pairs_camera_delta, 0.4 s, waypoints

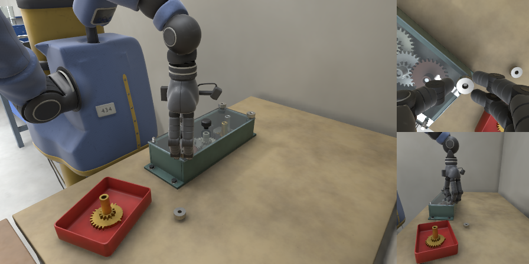R -35 36 673, -1 88 48, -7 47 -88, 26, tips 0 -25 177, 15 23 178, -15 24 178. Base. Camera 1283, 0 -88 -48

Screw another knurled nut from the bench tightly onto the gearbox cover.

position x=-1 y=+1 z=+0 rotation rx=+0.2 ry=-18.9 rz=-10.4 grip=-22 thumb thumb_x=+0 thumb_y=+8 thumb_z=-2 index index_x=+0 index_y=-7 index_z=-2 middle middle_x=+0 middle_y=-7 middle_z=-2 | base forward=+0 left=+0 turn_left=+0.0
